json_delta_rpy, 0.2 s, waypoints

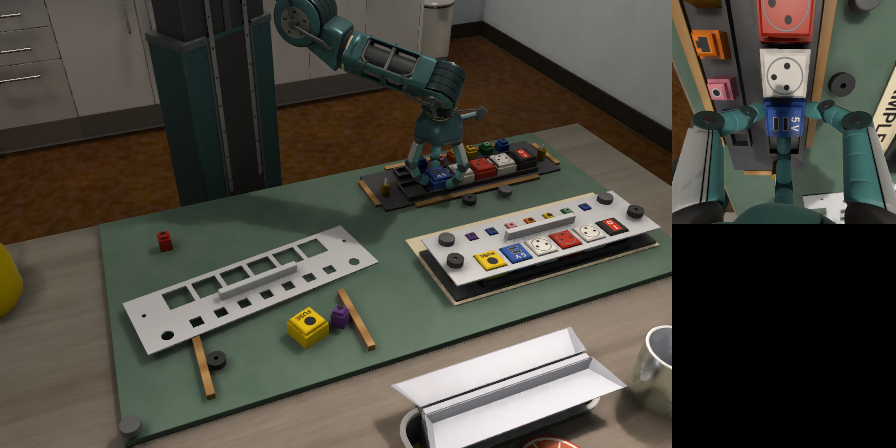R 326 159 796, 1 3 -100, 51 -86 -2, 44, tips 0 -33 152, 30 17 152, -20 12 150. Base. Camera 827 -754 1457, -51 61 -61, 77 64 -1

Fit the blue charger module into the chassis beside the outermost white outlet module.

{"arm": {"position": {"x": 3.3, "y": -19.5, "z": 25.9}, "rotation": {"roll": 0.4, "pitch": 0.3, "yaw": -4.3}, "grip": 0.31, "thumb": {"thumb_x": 0.0, "thumb_y": -1.1, "thumb_z": 0.0}, "index": {"index_x": 0.1, "index_y": -0.5, "index_z": -0.7}, "middle": {"middle_x": -1.4, "middle_y": 0.9, "middle_z": 0.0}}, "base": {"forward": -0.1, "left": 0.0, "turn_left": 0.0}}
